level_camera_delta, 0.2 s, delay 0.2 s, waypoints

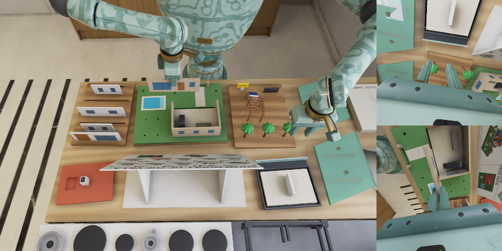R -61 675 558, -3 100 0, 2 0 -100, 5. L 342 707 374, 0 100 0, -100 0 2, 36. Base. Camera 878, -1 87 49, 100 2 0

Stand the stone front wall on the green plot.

R561490511499505496495 L500500500500500500501 B500500500
